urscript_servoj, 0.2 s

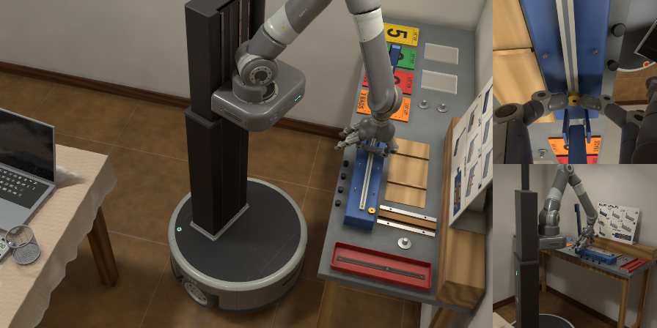R joints -49 31 -37 129 39 43 125, 434 160 71, -5 17 -98, -96 -28 1, 16, tips 0 -21 157, 30 112 167, 0 18 159, -30 112 167. Torso joints 783. Base. Camera 921 -1196 1495, -40 54 -74, 79 61 2
servoj([-0.8626, 0.5352, -0.6429, 2.2560, 0.6886, 0.7534, 2.1846])
rq_move(229)
set_thumb([0.000, -0.021, 0.157])
set_index([0.030, 0.112, 0.167])
set_middle([0.000, 0.018, 0.159])
set_ring([-0.030, 0.112, 0.167])
set_torso([0.783])
set_base([0.000, 0.000, 0.0000])

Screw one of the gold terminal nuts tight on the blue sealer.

servoj([-0.9703, 0.5310, -0.7333, 2.3201, 0.8720, 0.6757, 2.5247])
rq_move(254)
set_thumb([0.000, -0.015, 0.154])
set_index([0.030, 0.107, 0.170])
set_middle([0.000, 0.009, 0.155])
set_ring([-0.030, 0.106, 0.170])
set_base([0.000, 0.000, 0.0001])
